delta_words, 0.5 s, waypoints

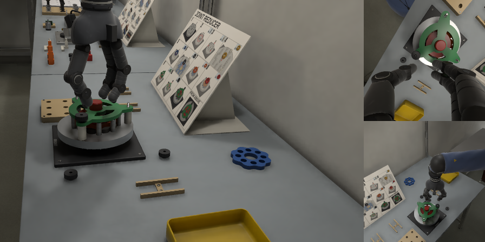R -154 296 766, 0 100 0, 61 0 79, 35, tips 0 -30 177, 15 28 178, -15 28 178. Base. Camera 450, 3 41 91, 100 -8 0

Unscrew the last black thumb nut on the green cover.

R left 38 down 8 near 6 cw 25 open 1t500500500i500500500m500500500 B500501500
